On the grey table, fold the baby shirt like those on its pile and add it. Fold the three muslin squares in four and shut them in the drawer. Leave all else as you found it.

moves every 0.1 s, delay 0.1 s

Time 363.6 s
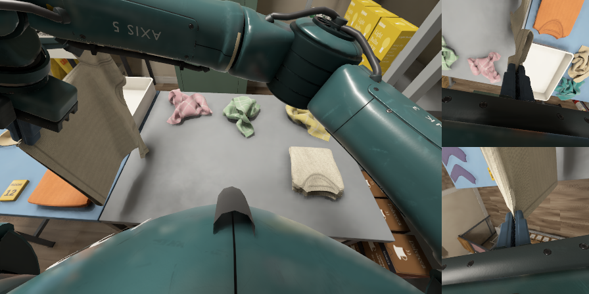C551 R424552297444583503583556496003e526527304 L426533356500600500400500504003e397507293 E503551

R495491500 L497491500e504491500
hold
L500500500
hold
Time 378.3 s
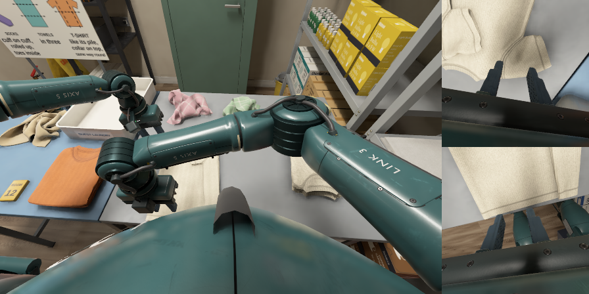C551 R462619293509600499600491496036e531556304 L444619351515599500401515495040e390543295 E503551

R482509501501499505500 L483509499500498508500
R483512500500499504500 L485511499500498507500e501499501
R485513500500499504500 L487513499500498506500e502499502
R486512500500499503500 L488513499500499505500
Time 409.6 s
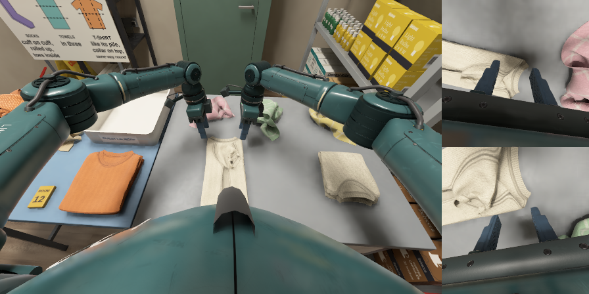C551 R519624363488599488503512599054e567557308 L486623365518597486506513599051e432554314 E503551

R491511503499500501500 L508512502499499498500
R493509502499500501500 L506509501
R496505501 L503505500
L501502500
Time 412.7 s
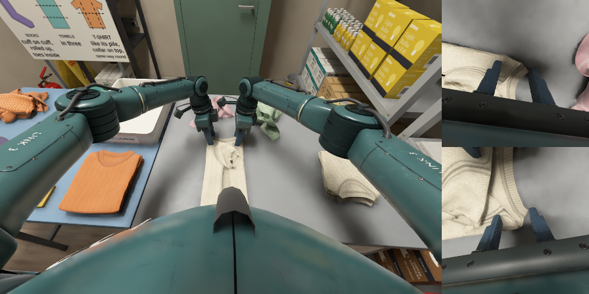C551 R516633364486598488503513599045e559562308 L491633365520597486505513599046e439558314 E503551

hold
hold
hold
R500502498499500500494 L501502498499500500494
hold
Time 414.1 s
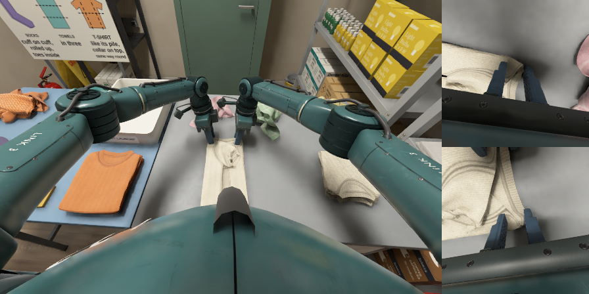C551 R516634364486598487503513599022e559562308 L491633365520597486506514599022e438559314 E503551

L500502499
hold
R500502499500500501494 L500502499499500501494
hold
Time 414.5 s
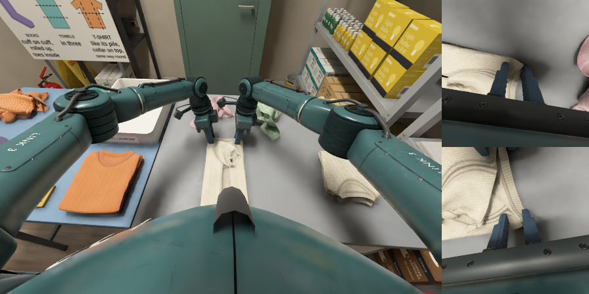C551 R516634364486598487503513599017e560562308 L491633365520597486506514599017e439559314 E503551

L500502499
hold
hold
R500502500499500499493 L500502499500500500494
hold
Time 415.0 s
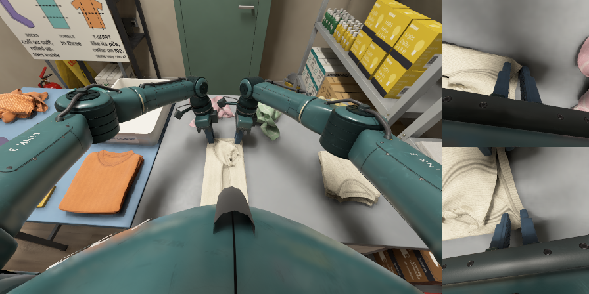C551 R516634364486598486503514599011e559562308 L491633365520597486506514599011e438559314 E503551

R501502500500500500500
hold
L500502500
hold
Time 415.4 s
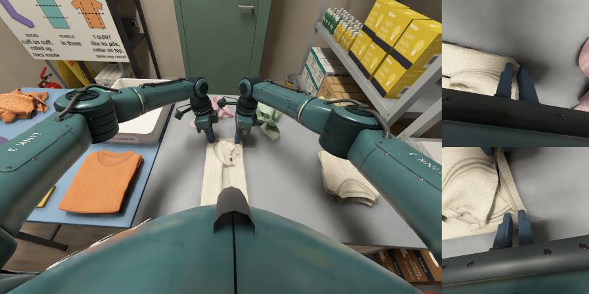C551 R516634364486598486503514599010e559562308 L491633365520597486506514599011e438559314 E503551

R500502501500500500497 L500502500500500500496
R500503500
hold
L499503501
R501503501500500500495
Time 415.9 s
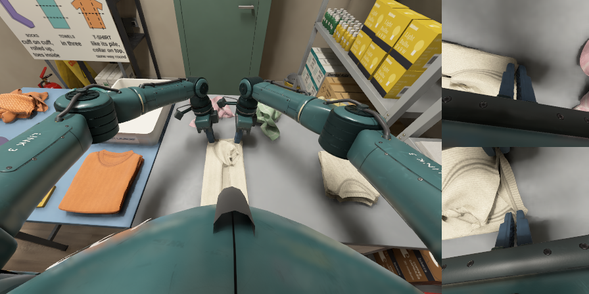C551 R516634364486598486503514599006e559562308 L491633364520597485506514599006e438559314 E503551

hold
hold
hold
L499503501500500500500
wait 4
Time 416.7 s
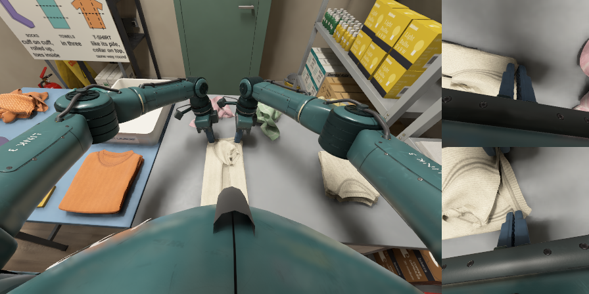C551 R516634364486598486503514599001e559562308 L491633365520597485506514599006e438559314 E503551

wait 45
R501501501501500500514
R501498501501500500507
R500495501
R500493501500500500504
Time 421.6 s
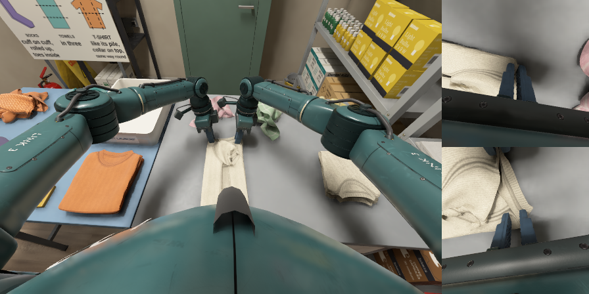C551 R516632364486598487503514599007e561562308 L491633364520597485506514599006e438559314 E503551

R500494502
R500495502499500500522
R500495502
R501495503498500500533
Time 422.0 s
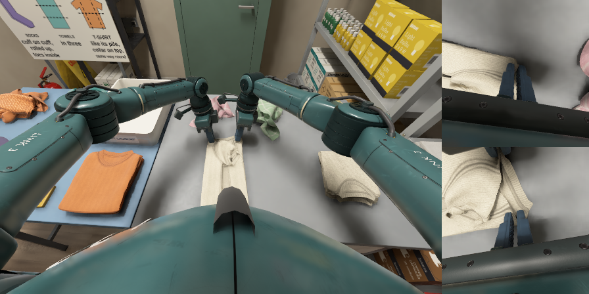C551 R516630364486598486503515599007e560560308 L491633364520597485506514599006e438559314 E503551

R501495503498500500500
R501496503498500500536
R501497503498500500500
R501497503498500500529
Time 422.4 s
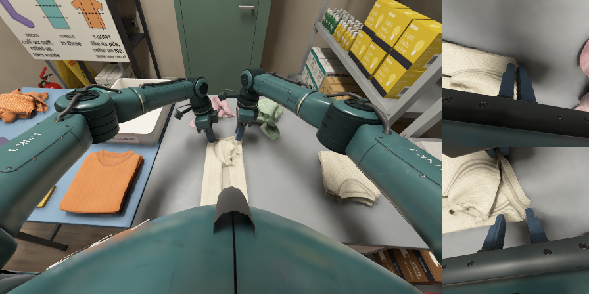C551 R517628366485597483503518598047e556559309 L491633364520597485506514599006e438559314 E503551

hold
R500499501499500500500
hold
hold
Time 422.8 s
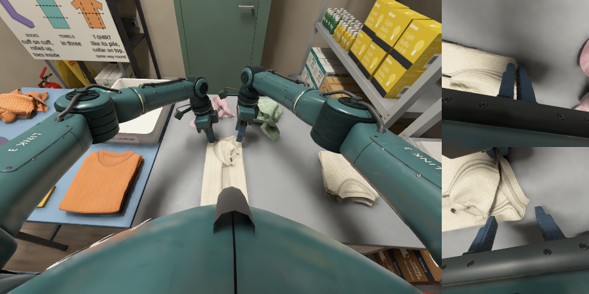C551 R517627366485597481503519598062e554558309 L491633364520597485506514599006e438559314 E503551

hold
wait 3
R500503501
R500506501
R499508500
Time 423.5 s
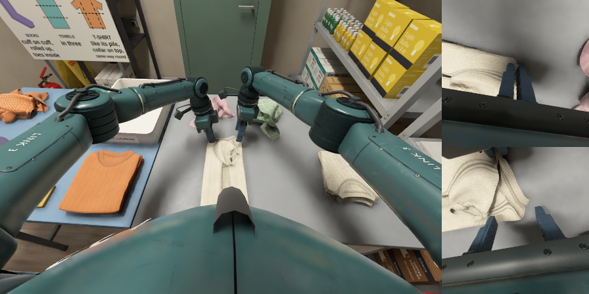C551 R517629366485597482503519598062e553559308 L491633364520597485506514599006e438559314 E503551

R499508500
R499509500
R499509500
R499507501
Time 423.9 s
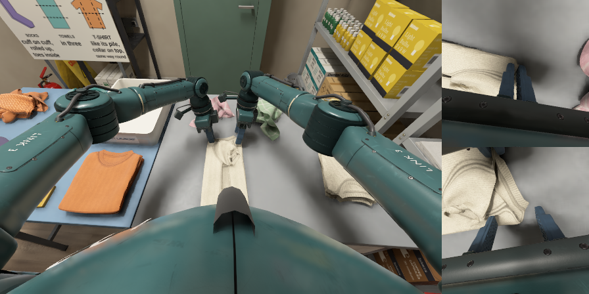C551 R516632366485597481503519598062e550560308 L491633364520597485506514599006e438559314 E503551

R500505501
R500504501
hold
hold
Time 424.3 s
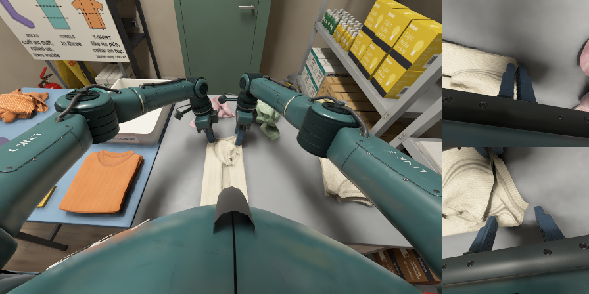C551 R517633366486597482503519598061e548560308 L491633365520597485506514599006e438559314 E503551

R500504500500500500494
R500504499500500500488
hold
R499504497499500500493 L499503500
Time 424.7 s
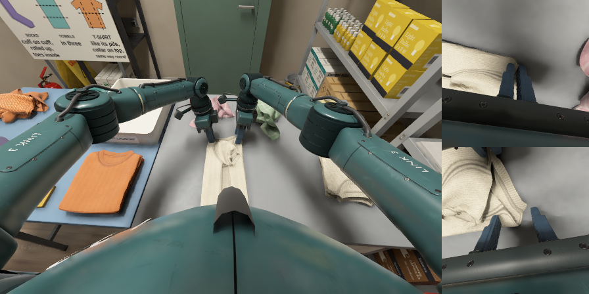C551 R517633366486597483503518598045e549561308 L491633364520597485506514599006e438559314 E503551

R499504496
R499503496499500500494
R499504496
R500503496499500501493
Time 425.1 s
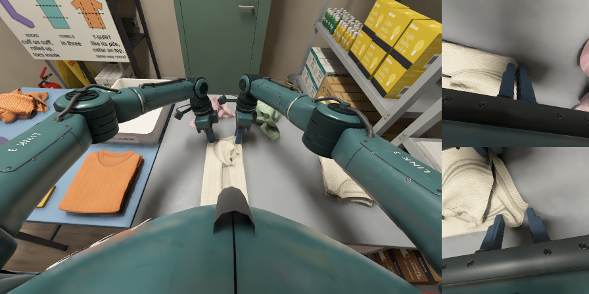C551 R516633366486598483504518598033e551561308 L491633364520597485506514599006e438559314 E503551

R500504496
R500503497498500500493
R500504497
R500504497499499500494
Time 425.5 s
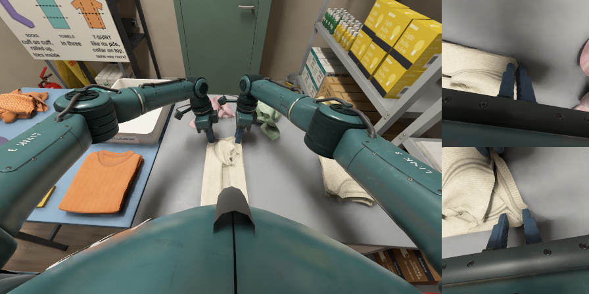C551 R517634365486597482503518598020e552561308 L491633364520597485506514599006e438559314 E503551

R500504496
R500504496499500500493
hold
R500504497499500500496
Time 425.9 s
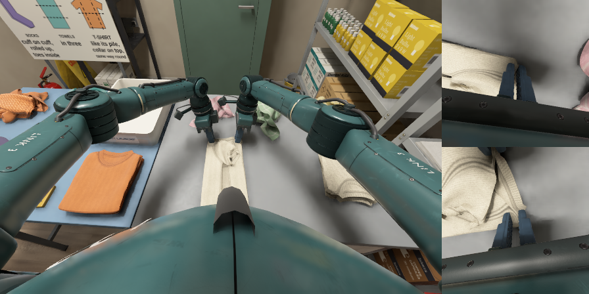C551 R516634364486597482503518598008e553562308 L491633364520597485506514599006e438559314 E503551

R500504496
R500504497499500500495
hold
R500505499
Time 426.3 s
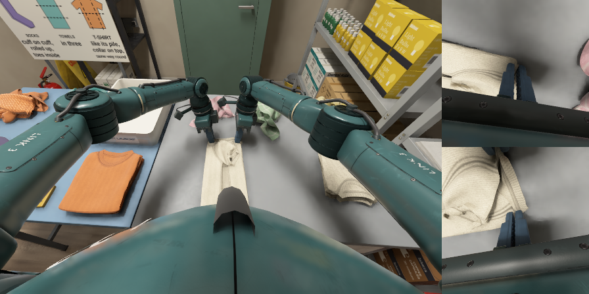C551 R516634364485597481503519598002e554562308 L491633365520597485506514599006e438559314 E503551

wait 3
R501499498501500500500e513497501 L499498499
R501493496502500500500e523494502 L499492498501500500500
R501486495502501500500 L499486497
R500481494502501500500 L499481495502500500495
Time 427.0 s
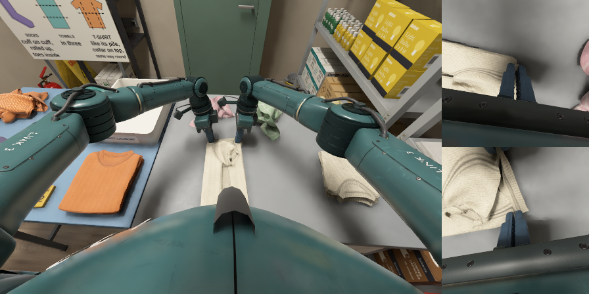C551 R516632362486598483503517598002e562560308 L491631363520597486506513599005e435557314 E503551

R500479494503500501500 L499480494
R500479493503500501500 L499480494502500500500
R501480493503500501500 L500482493502500500500
R500483492503500500500 L499484492502499500500e487488500
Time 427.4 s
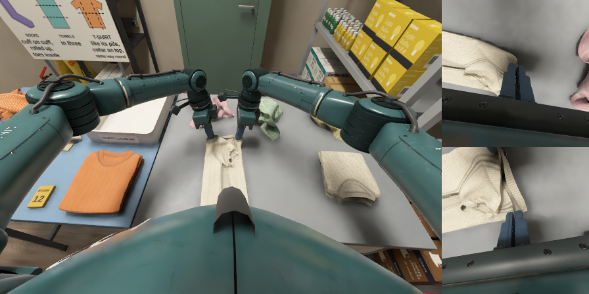C551 R516623360485598488503513599002e571557308 L490623361520597489506510599004e428552314 E503551

R500486490504501500500 L499487490503499500500e484488498
R500487488505501500500 L499487488504500499500e483489498
R501488484506500500500 L499488484505500499500
R500488481507500500500e524491494 L499488481506499500500
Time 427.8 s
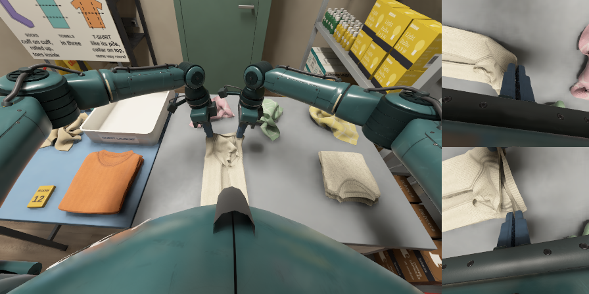C551 R516616355484599495504505600002e580554306 L490616356521598494505505600004e421547313 E503551

R500489479508501500500 L499489479507499500500
R500489477508501500500 L499489478508499500500
R500491476507501501500 L499490477508499499500
R500491477508500501500 L499490477508499499500
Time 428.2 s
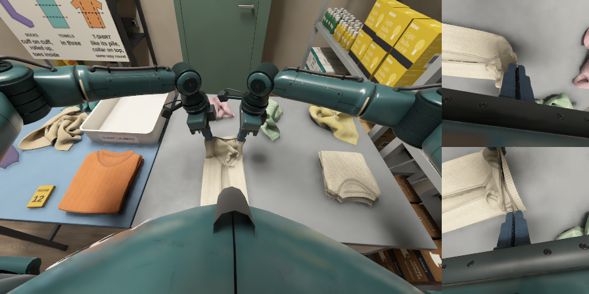C551 R516611346484598508505493600002e590551303 L490611347521598506503493600004e412543310 E503551

R500492479507500500500 L500492479507500500500
R500492481507501500500 L500492481507500500500
R500494484506501500500 L499494484506499500500
R500495487504500500500 L499495487504499500500e493493497
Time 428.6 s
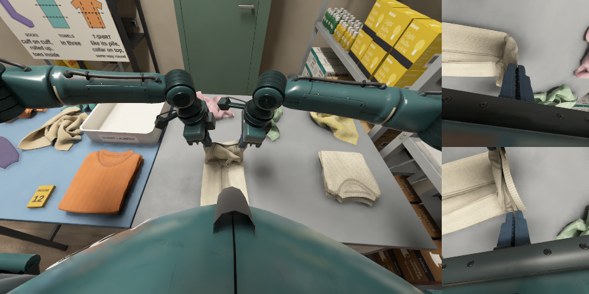C551 R516608337483597519506482598002e596549300 L490607338521596517502482598004e407540308 E503551

R500497493502500500500 L500497493502500500500
hold
hold
hold
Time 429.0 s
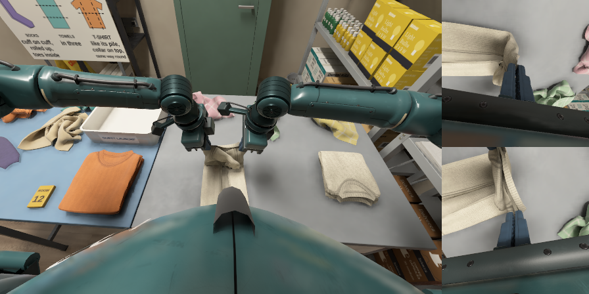C551 R516607334483596521506479598002e596549300 L490607336521596519502480598004e407539307 E503551

hold
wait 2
B498500500
B488500500
L500500499 B472500500
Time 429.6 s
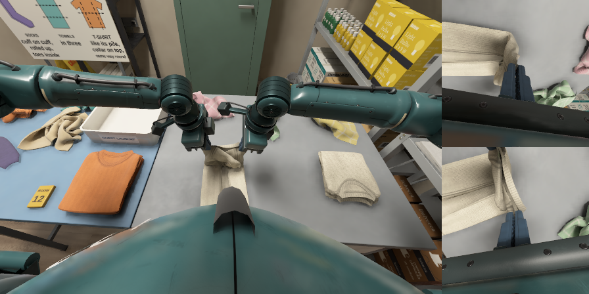C551 R516607334483596521506480598002e596549298 L490607335521596519502480598004e407539306 E503551

B458500500
B451500500
B453500499
B463500499
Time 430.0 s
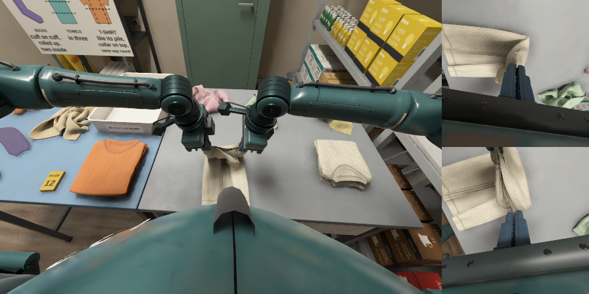C551 R516607335483596521506479598002e596549298 L490607336521596520502480598004e407539305 E503551

B479500500
hold
hold
hold
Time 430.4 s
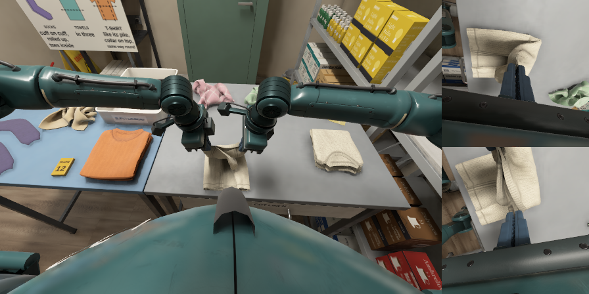C551 R516607334483596521506480598002e596549300 L490607335521596519502480598004e407539307 E503551

hold
hold
hold
hold
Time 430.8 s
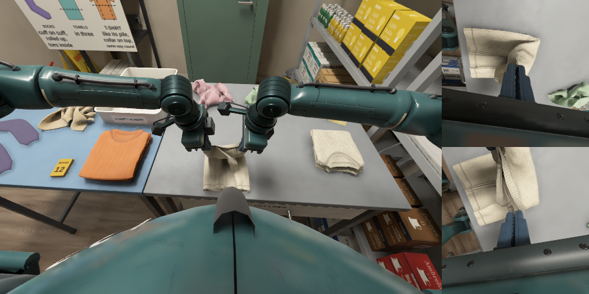C551 R516607334483596521506480598002e596549300 L490607336521596519502480598004e407539307 E503551

hold
R500503496503500500500 L500503495503500500500
R500506491507501500500 L500506491507499499500
R501509487510501499500 L499509488510499499500
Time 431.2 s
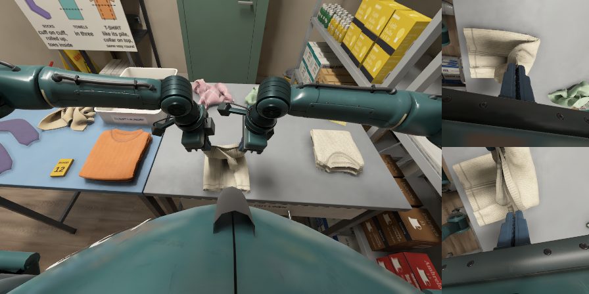C551 R516608333483596524506477597002e597550299 L490608334521595522502477597004e406540307 E503551

R501511486511501499500 L499510486511499500500
R501512485511501499500 L499512485512499500500
R501512485512501500500 L500512485512499499500
R501511486512501500500 L500511486512499499500
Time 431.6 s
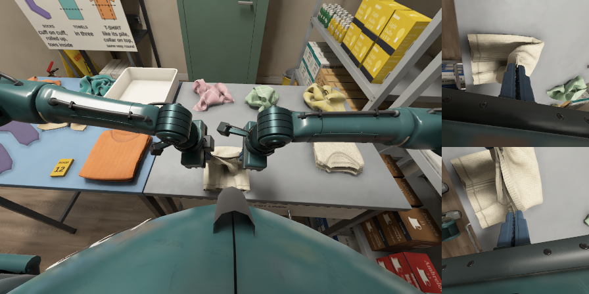C551 R516613326485589542508459591002e599555297 L490613327522589540500459591003e405545306 E503551

R501511487510501499500 L500511487511499499500
R501511489509501499500 L500511489510499499500
R500511490509501500500 L499510491509499500500
R500511490509500500500 L499511491508499500500
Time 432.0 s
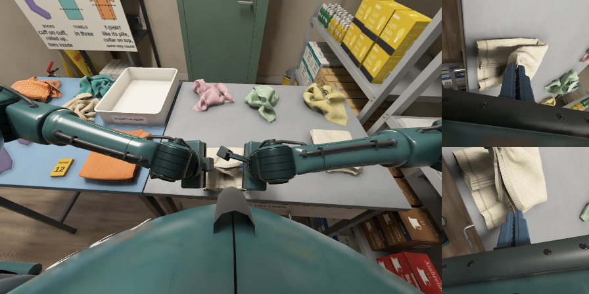C551 R517617322486584553508447585002e598561296 L490617323522583552498447585003e406552306 E503551

R500511491508500500500 L500511491508499499500
R500511492507501500500 L500511492508499499500e507514500
R500510493507501500500 L500510493507499500500
R501508494506501499500 L500508494506499500500
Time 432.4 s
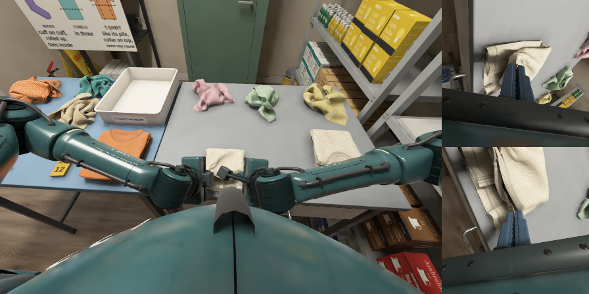C551 R517622318486576564509437577002e597567294 L490622319522575562497437578003e409558306 E503551

R501506495505501499500 L500506495505499500500
R500504497
R500502500501500500500 L500501499
hold
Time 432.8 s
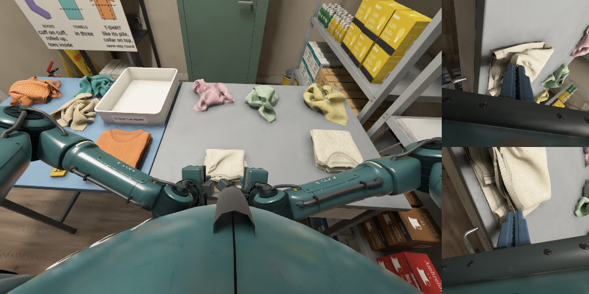C551 R517624316487573567509433574002e596569294 L490624318522572566496434575003e410561305 E503551

R500500500
hold
hold
L499500501
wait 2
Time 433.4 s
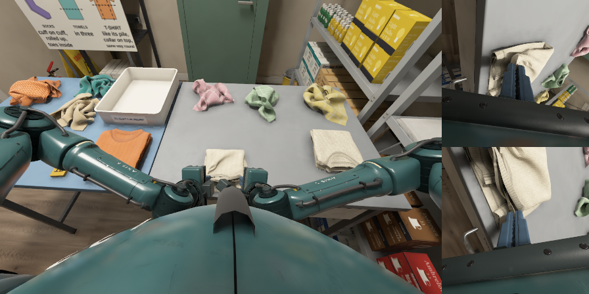C551 R517624316487573567509433574002e596569294 L489624318522573565496434575003e410561305 E503551

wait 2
R501502500 L499502500
R501505499 L499505500
R501506499 L499506499
R501505499 L499505499
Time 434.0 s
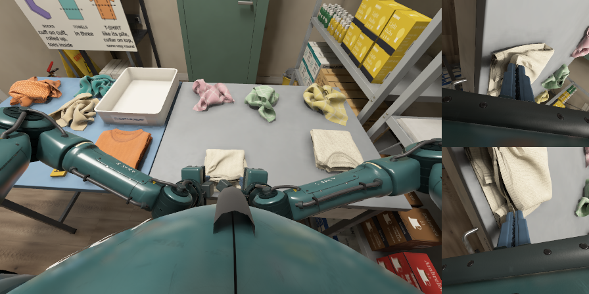C551 R517625316487573567509433574002e596570293 L489625318521573565496434575003e410562305 E503551

R500503500 L499503500
hold
hold
hold
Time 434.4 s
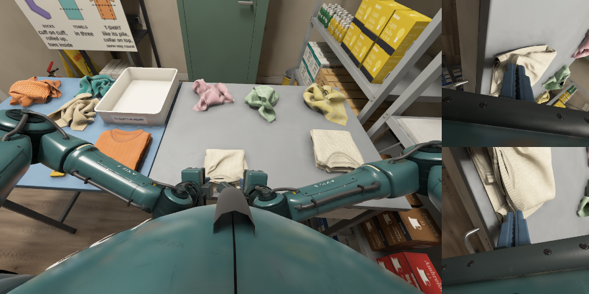C551 R517626316487573567509433574002e596570293 L489626318522573565496434575003e410563305 E503551

hold
R500500500500500500515 L499500500500500500515
R500500500500500500506 L499500500500500500505
L500500500
hold
